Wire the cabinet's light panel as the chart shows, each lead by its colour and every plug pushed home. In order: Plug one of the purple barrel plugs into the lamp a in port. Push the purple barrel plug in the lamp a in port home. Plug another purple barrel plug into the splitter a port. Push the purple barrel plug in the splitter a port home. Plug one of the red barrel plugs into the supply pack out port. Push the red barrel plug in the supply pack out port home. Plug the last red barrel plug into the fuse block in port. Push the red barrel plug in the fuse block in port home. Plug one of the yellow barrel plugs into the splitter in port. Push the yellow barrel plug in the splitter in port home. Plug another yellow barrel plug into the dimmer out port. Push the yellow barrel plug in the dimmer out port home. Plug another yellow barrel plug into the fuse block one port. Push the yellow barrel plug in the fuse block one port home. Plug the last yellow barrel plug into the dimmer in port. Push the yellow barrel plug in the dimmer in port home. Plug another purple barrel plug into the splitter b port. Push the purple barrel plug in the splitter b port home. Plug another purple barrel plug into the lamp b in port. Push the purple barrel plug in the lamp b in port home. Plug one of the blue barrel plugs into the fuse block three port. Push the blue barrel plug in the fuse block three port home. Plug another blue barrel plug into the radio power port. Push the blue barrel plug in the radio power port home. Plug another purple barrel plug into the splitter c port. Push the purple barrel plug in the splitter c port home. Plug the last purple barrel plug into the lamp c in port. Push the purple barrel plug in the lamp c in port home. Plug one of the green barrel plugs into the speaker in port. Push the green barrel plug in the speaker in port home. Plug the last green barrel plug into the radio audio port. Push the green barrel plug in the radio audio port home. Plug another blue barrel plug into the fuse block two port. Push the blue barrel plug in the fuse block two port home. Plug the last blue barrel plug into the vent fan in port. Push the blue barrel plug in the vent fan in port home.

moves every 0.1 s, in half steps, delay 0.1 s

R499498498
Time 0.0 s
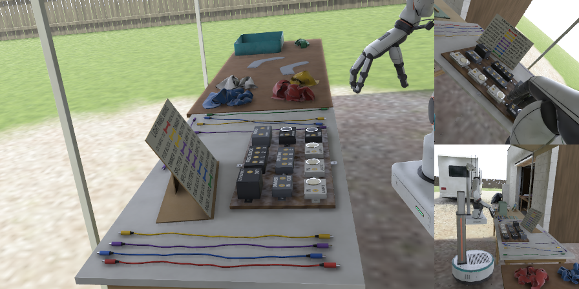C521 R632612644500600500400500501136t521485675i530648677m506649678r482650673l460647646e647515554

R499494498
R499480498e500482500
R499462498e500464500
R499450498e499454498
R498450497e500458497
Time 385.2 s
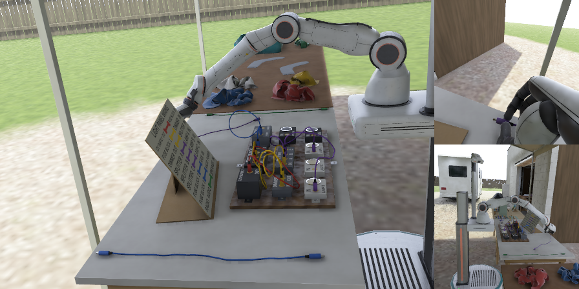C521 R438664674494586450401500512000t524551654i526578657m509564589r485561579l469560572e560559678

R519464513486514491500
R527456517481520487500
R533452521477524485500t501505498
R533448521475524483500t501506497i501495497
R533448521475524483500t501507497i501494497
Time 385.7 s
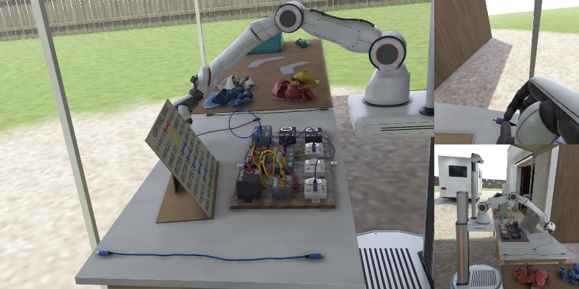C521 R444653677492577437405513528000t525551654i526578657m509564589r485561579l469560572e564550680

R533450521475522483500t501508496i501493496
R534450520475524483500t502509496i502492496
R533448518477524482500t502510495i502491495
R533446518475524483500t502510496
R533448518477524485500t501511495i501490495
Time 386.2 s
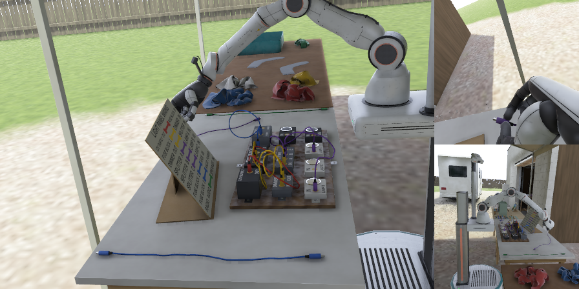C521 R452638682485562423418535545000t525551654i527577656m509564589r485561579l469560572e571538682

R534448520477522485500
R534446520477522485500
R536446518475524483500
R536448516477524482500
R538450514478524484500
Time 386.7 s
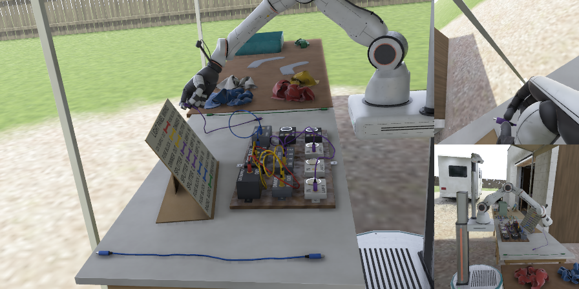C521 R460624687473547416436556552000t525552654i526577656m509564589r485561579l469560572e580527682

R541450512477524485500
R544454510477522485500
R546456506477522482500
R551460502477524482500
R553464498477522482500
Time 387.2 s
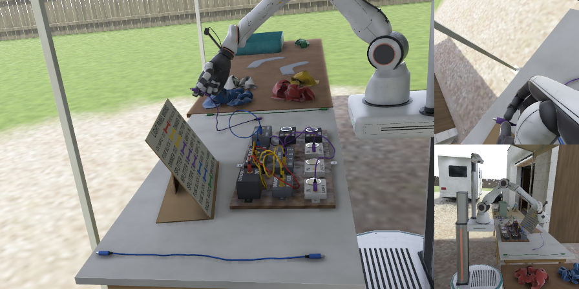C521 R471611689458534416459576551000t525552654i526577656m509564589r485561579l469560572e591516680

R556468492477522482500
R557472490476522480500
R559478486476520480500
R560482484476520480500
R559486479477520479500
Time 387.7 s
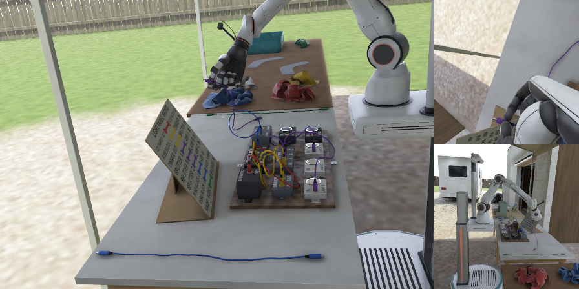C521 R485603687443524421484591539000t525552654i526577656m509564589r485561579l469560572e603506674

R561488478477520479500
R561490478477520479500
R561490478477520479500
R561490478477520479500
R561490475477522479500
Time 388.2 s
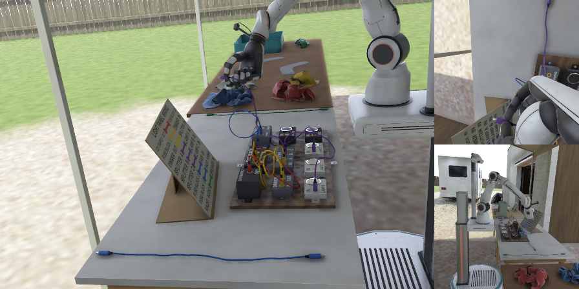C521 R501600682431519430508598519000t525552654i526577656m509564589r485561579l469560572e615500667

R561492475479522478500
R563492474479522478500
R562496472479522478500
R559500469479520478500
R556506469479520478500
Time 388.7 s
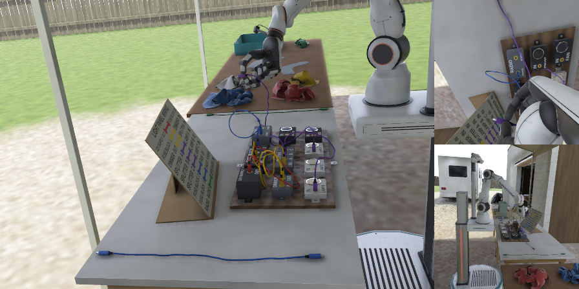C521 R517599676420522444529595495000t525552654i526577656m509564589r485561579l469560572e629496658

R554510468478520477500
R548516467480518475500
R544522465481516474500
R540528463480516473500
R535530467479514471500
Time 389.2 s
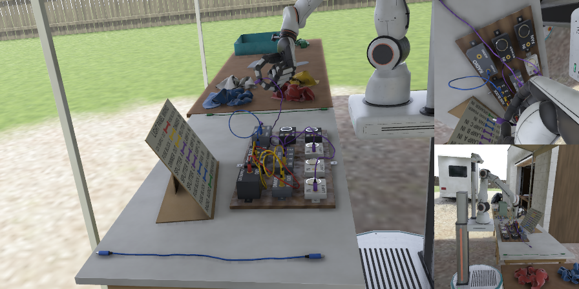C521 R530604667416531455546584470000t525552654i526577656m509564589r485561579l469560572e637495652

R531532468479514471500
R526536468480512470500
R522536466482510469500
R519538469482510469500
R518538470484510467500
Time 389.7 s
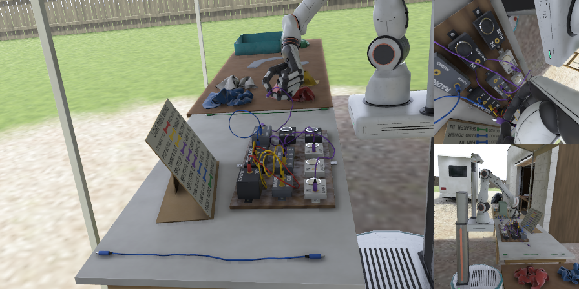C521 R538614659421546460561561449000t525552654i526577656m509564589r485561579l469560572e635495653

R518540470484510465500
R518538470485510466500
R518538470485510466500t501510496
R518538470487508465500t501511496
R516538471490508465500
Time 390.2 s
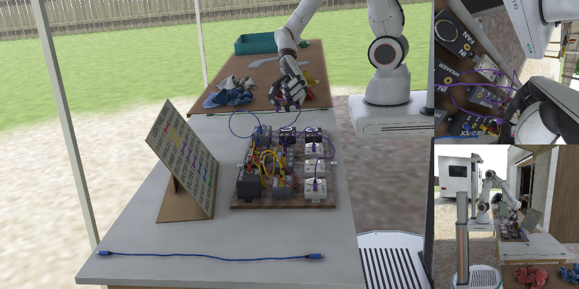C521 R543626650435564459570531436000t524552654i526577656m509564589r485561579l469560572e624497659

R516538474491508464500
R516540474492508466500t501510495
R511546477493506470500t501509496i502491496
R509550481495504476500t501506497i501494497
R503552488496502488500
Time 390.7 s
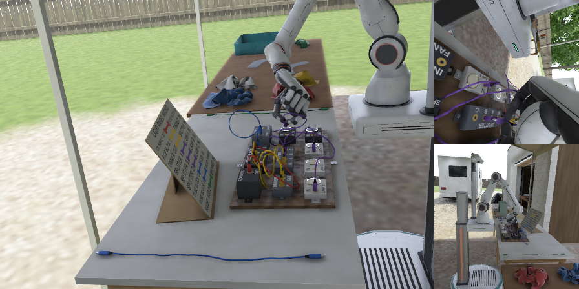C521 R548639643455578458571503430000t524552655i526577657m509564589r485561579l469560572e609502664

R502554489498502494500t501507497i501493497
R495548494t501508496i501492496
R489538495t501509496i502491495
R490526497t501510495i502490494
R492516499t501511495i502489494
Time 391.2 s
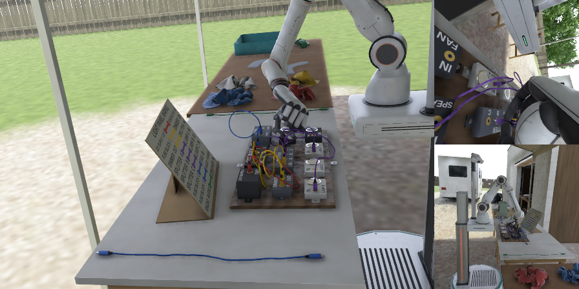C521 R546652641458580457570499429000t524552655i526577657m509564589r485561579l469560572e596509668

Rt502511495
R500500500t501508496i501492496
Rt501505498i501494498
hold
R502500499i501494497
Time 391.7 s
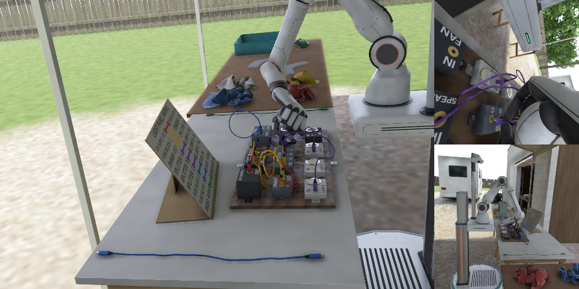C521 R545653640458580457570499429000t524551655i526577657m509564589r485561579l469560572e594510669

R501504494t501506497
R500506490
R500508490
R500508490
R501508492
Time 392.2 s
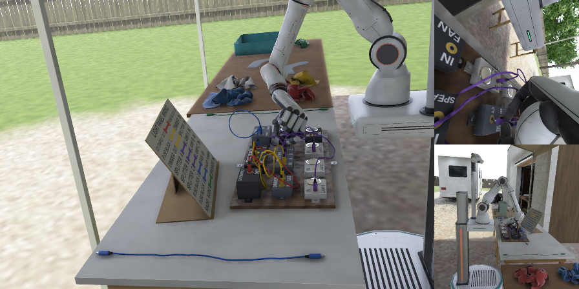C521 R545655638458580458570499429000t524551655i526577657m509564589r485561579l469560572e593511668

R502508493500500503500
R506504501491500511500
R509500509481500519500
R512500513478500521500t501508497i501493497
R512500513478500524500t501509496i501492496
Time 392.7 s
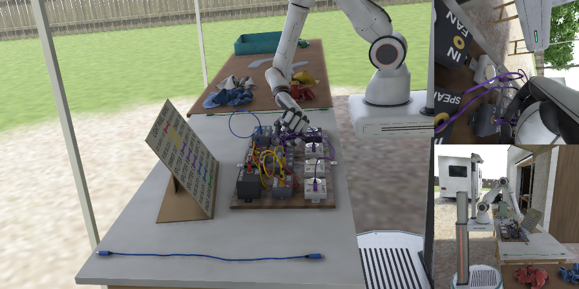C521 R545656638451572451570500429000t524551655i526577657m509564589r485561579l469560572e591513671

R511502512478500524500t502510496i502491495
R508504511478502521500t502511495i502490494
R506504508487500512500t502512495i502489494
R502506503
hold
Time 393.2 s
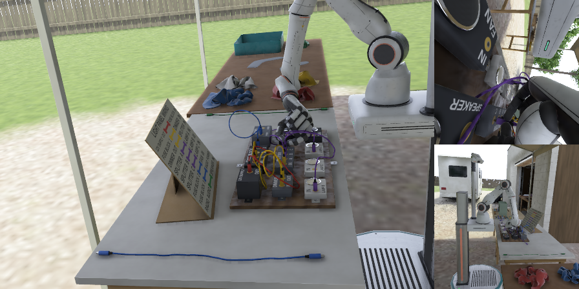C521 R547655640440554441570500429000t523552655i526577657m509564589r485561579l469560572e588519682

hold
hold
hold
R501502502
R501504504
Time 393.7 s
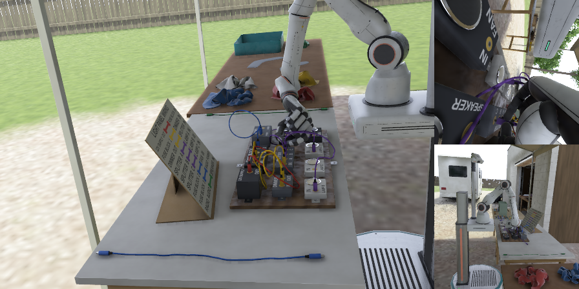C521 R547656640440554441570500429000t523552655i526577658m509564589r485561579l469560572e588519682

R500506503
R500508503
hold
hold
hold
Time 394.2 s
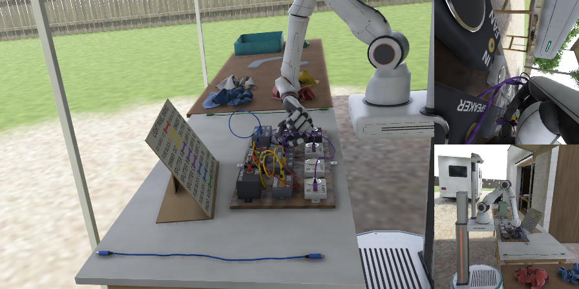C521 R547656640440554441570500429000t522552655i526577658m509564589r485561579l469560572e588520683

R500502500
R500500500t504513494i503486492
Rt503509495i502491494m500500503r500499502l501498503
Rt502501498i500501497m500498510r500497509
Rt502496500i499508499m500496512r500499509l501497510
Rt502495500i499508499m500499512r500499506l501498506
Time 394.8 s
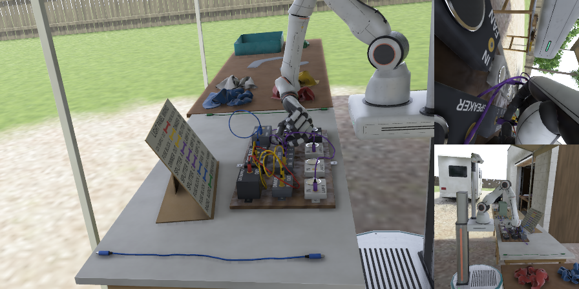C521 R547656640440554441570500429000t523552654i526578657m509563592r486559582l469558575e588520683

Rt501495501i499507500r500500503
Ri499503500m500500503r500500503l500500502
Ri500500501m500500502r500500503l500500502
R500498500i500499500r500500503l500500502
R495496496t500501500i500499500l501500502
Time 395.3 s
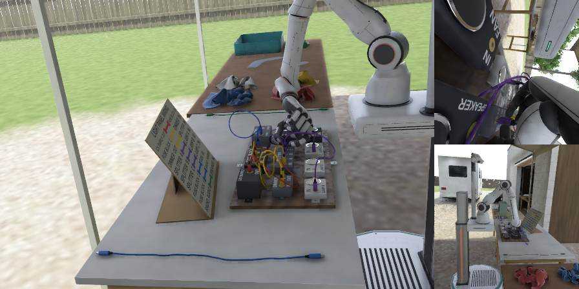C521 R547657640440554441570500429006t525547655i525587657m509561605r486559591l469556582e587520683

R491496491t500504500i501497500r500499502l501499502
Rt500505500i501495500
hold
Rt500503500i500495500
R500498500t500498500i500499500
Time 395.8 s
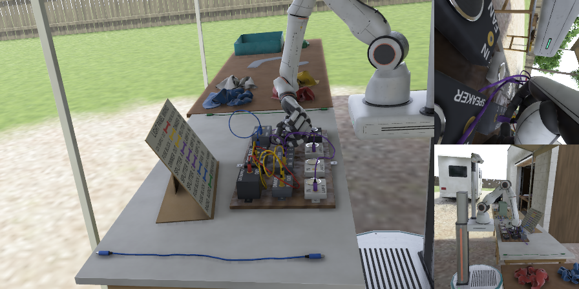C521 R545656639440554441570500429000t525551655i526583657m509561605r486558593l470555585e587520682

Rt500505497i501493496m500500498r500500499l500500498
Rt501513493i502486492m500500495r500500496l501500496
Rt502518491i503482490
Rm500500495r500500496l501501496
Rm500500495r500500496l501501496
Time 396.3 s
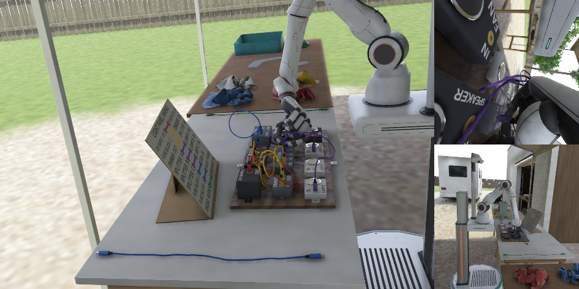C521 R545656639440554441570500429000t525553654i526580656m509561600r486557590l470555581e587520682

Rr500501496
Rm500500496r500501496l501501497
Rm500500496r500501496l500501497
hold
Rm500501496r500501496l500501497
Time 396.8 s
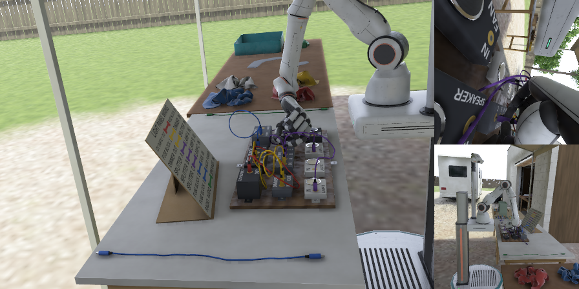C521 R545656639440554441570500429000t525553654i526579656m510562594r486558584l470557576e587520682

R503500500
R501502502
R500504503m500502498r499502498l500501499
R498506501
R498508501
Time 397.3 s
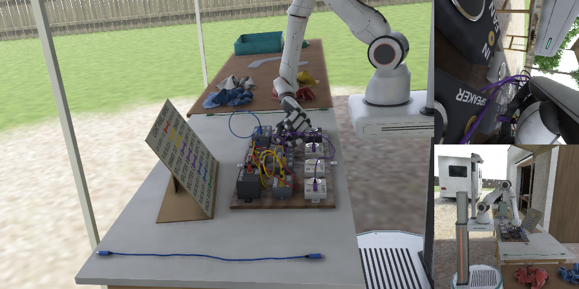C521 R545656639440554441570500429000t524553654i526580656m510564590r486560581l469559573e587520682

R498510501
R498514501
R498516501
R498514501
hold
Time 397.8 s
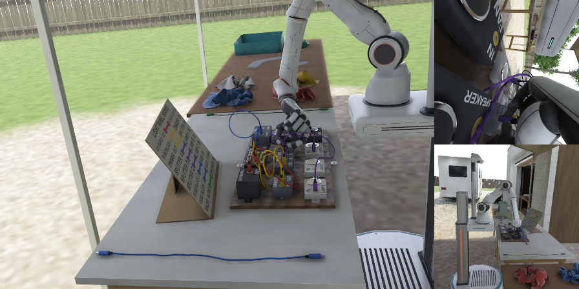C521 R545658639440554441570499429000t524553653i526580656m510564589r486561580l469559573e586521683

hold
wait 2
R500506500
R500504500
R501500502
R503498500
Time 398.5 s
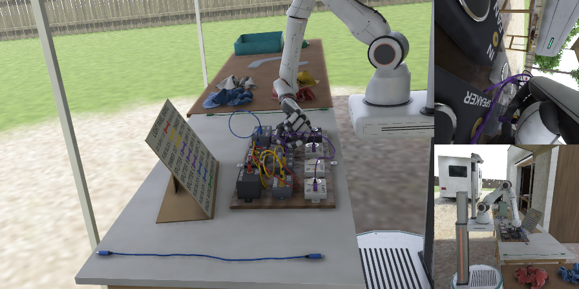C521 R545658640440554441570500429000t524553653i526580656m510564589r486561580l469559573e586521682

Rt502511495i502489494m500499504r500499502l501499502
Rt501501499i500500498m499497510r500498506l502496504
Rt500494501i499507501m499500511r500499508l501497510
Rt500493501i499508501m499500509r500498506
R503500500t500493501i499507501m500501507r500499504l500500506
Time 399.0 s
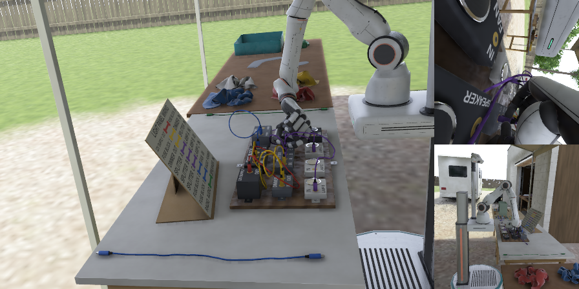C521 R545658640440554441570500429000t524551654i526582656m509562597r486559586l470556577e586521683

Rt500497500i499502500r500500503
Rm500500505r500500503l500500502
R503498500t500499500i500501500m500499505r500500503
R506492505503500498500
R510486510507500492500m500500503r500499502
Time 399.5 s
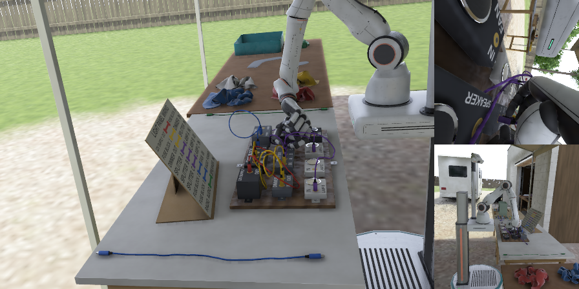C521 R545658640440554441570500429009t524545654i525589657m509562606r486558592l469556584e586521683

R517476517511500487500
R524468522515500487500
R527456523519496489500m500500499
R527446523523490491500
R524438520525482497500i500499499
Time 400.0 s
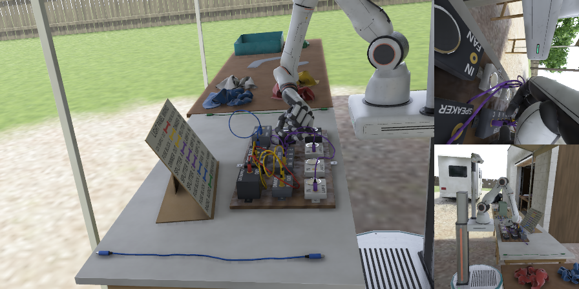C521 R550651645446566447571501429010t524544654i525590657m509561608r486557594l469556585e596511677

R520434517524478502500m500501499
R516434518526476506500m500501498
R511436522526476506500
R502442533528476504500
R494454546530478500500
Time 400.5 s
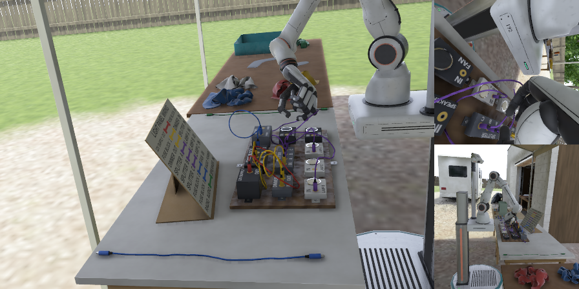C521 R556635651454577456582519446010t524544655i525589656m509562606r486557594l469556585e616499662

R480474561531482495500
R471490573530484490500
R464506576531484488500
R461516578532484486500
R459520577533486484500
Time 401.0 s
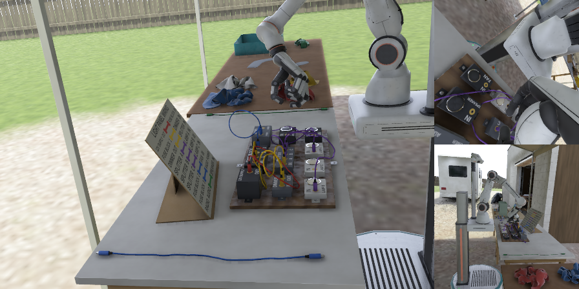C521 R551629669464589472591526468010t524544655i525589656m509562605r486557594l469556585e617498660

R461520578534488485500
R463522574534488485500
R464526573534488485500
R463528572535488487500
R464530573535488487500
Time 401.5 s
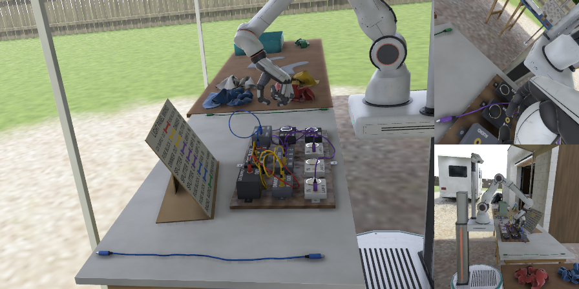C521 R542635691481598496597519487010t524544655i525589656m509562605r486557594l469556585e600506664

R466534572535488487500
R468538568535488487500
R470544561533486488500
R473550554532486489500
R479556543526490491500
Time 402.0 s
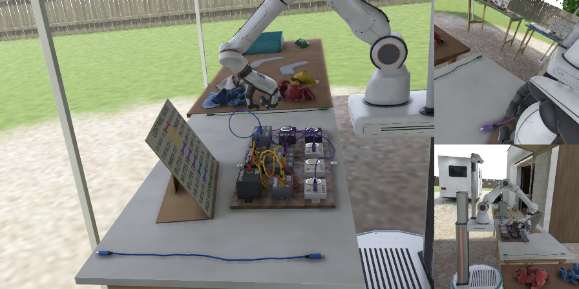C521 R534644710492597521600508501010t524544655i525589656m509562605r486557594l469556585e583518667

R487558529519492491500
R495548514
R501534504504498499500
R501518502
hold
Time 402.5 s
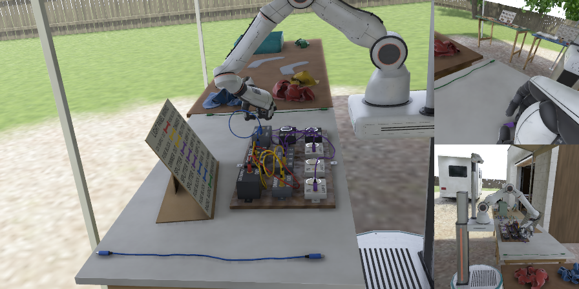C521 R530657719497593537600499509010t524544655i525589656m509562605r486557594l469556585e572529668

R502500499
hold
R504500499498498501500t500502500i500498500
R512510496494492505500
R521522495488488507500t501506498i501494498m500500497r500500497l501500497
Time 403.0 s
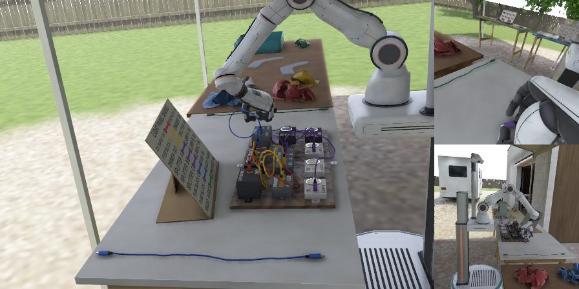C521 R530658719497593537600500510010t524544655i525589656m509562605r486557594l469556585e572530668

R526526496484484509500t501500500i500499500m499500500r500500501l501500500
R525524497484484509500t501504498i501496498m500500498r500500498l501500499
R526524496483484507500t500499501i500501501m500500502r500500502l500500502
R524524495483486507500t500501500i500498500m500500501r500501500l500499500
R516518495491492504500t500504499i500496499m500500497r500501497l500501497
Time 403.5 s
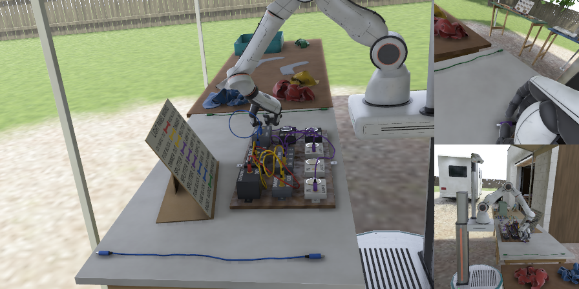C521 R536666717485596523597509523003t525549653i526585655m509562604r486557592l470556584e577524670

R508512497t499499501i499501501m500500501r500500501l500500501
R502508496l500500501
R500508497
R502508499498500501500
R503508498
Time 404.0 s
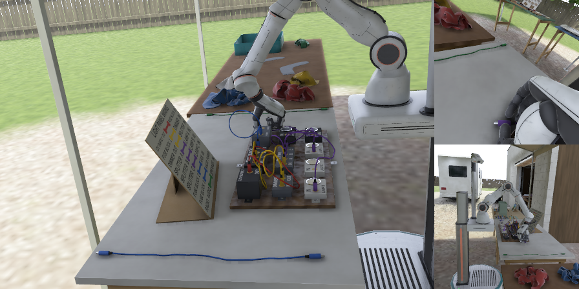C521 R537670716483597519596512526005t524548655i525586657m509562605r486557594l470555584e578524671

R503506498
hold
hold
hold
R502500499
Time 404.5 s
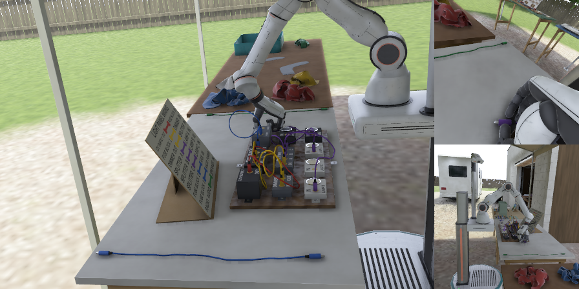C521 R537671716482597518596513526005t524547655i525586657m509562605r486557594l470555584e577524671

R502504499t500504500i500497500
Rt500506500i501495500
hold
Rt500504500i500495500
Rt500500499i500498499r500500499
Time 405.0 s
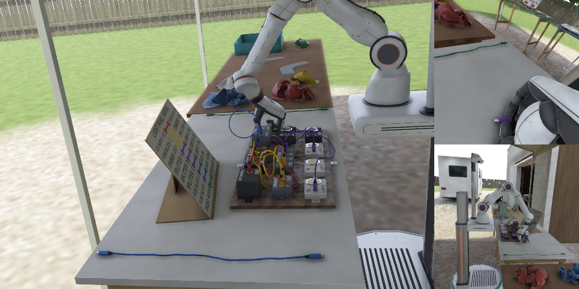C521 R537672716483597517596513526000t524552655i526583657m509562605r486557594l470555584e577525671

Rt501505497i501494497m500500496r500501496l500501497
Rt502509495i502490495m500499495r500500496l501501496
Rt502510495r500500496
Rm500500495r500500496l501501496
Rm500500495r500500496
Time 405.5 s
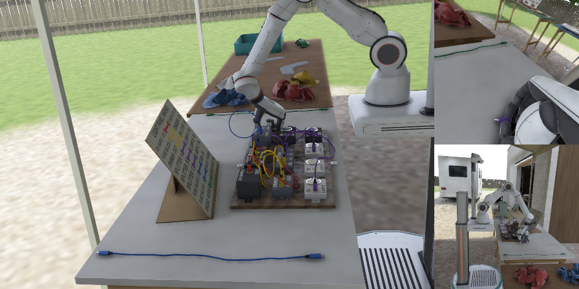C521 R537672716482597518596513526000t525552654i526580655m509561601r486557590l470557581e577525671

Rr500500496l500501497
Ri501491496m500500496r499501496l500501497
Rm500500496r499501496l500501497
R502494499
R502490499t500510496m500501496r500501496l500501497
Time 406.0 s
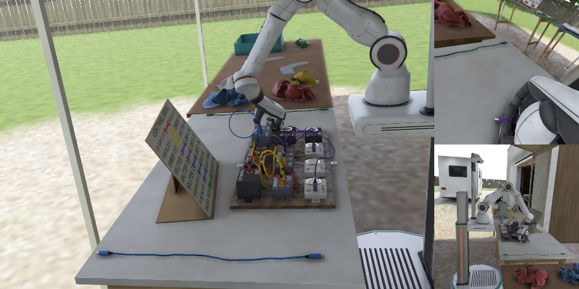C521 R537672716482597518596513526000t525552654i526580655m509561593r486558584l470559576e577525671

R502484499
R502480499
R505476496m500502498r499502498l500500498
R506474495t500507497i501494498
R507474492t500504498i500497499
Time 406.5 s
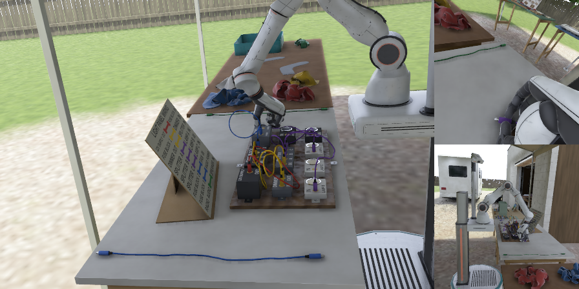C521 R538667715482597518596513526000t525553654i526580656m509563589r486560580l469560573e579522670

R507476492r500502499
R505486496i501496498
Rr500501500
R502498499
R502498499
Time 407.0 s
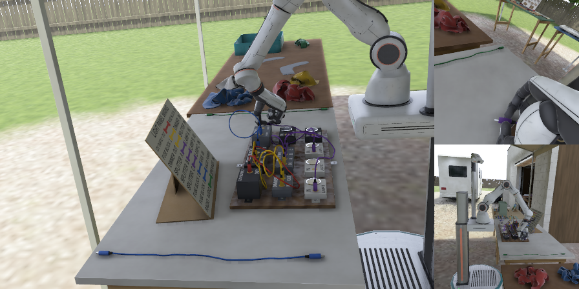C521 R538664714482597518596513526000t525552654i526581656m509564589r486561579l469559572e582519669

R503496498502498499500
R508484494500494497500
R513466488500490493500
R522440476501484487500i501495498
R528420467500480483500t501506498i501494497
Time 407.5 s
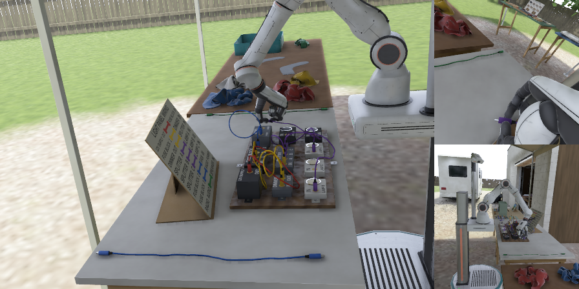C521 R540660713484597517595510530000t525552654i526581656m509564589r486561579l469559572e584517667

R533410461500476480500t501507497i501493496
R535410460502476479500t501508496i501492496
R535406457502476479500t501509496
R537404456501478482500t501510496i502491496
R537406456501478484500
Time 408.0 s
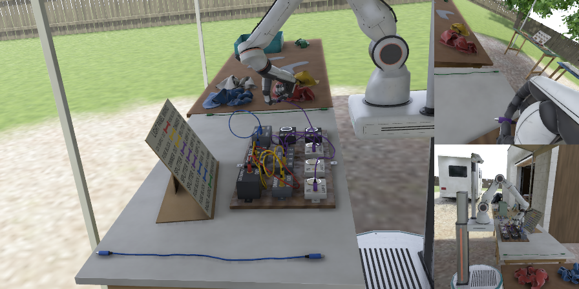C521 R550634701498599515585493552000t525553654i526580656m509564589r486561579l469559572e599505658

R537408456501478484500
R536412451501478484500i501490495
R536416441501478484500
R538422433501474484500
R536430427501472484500
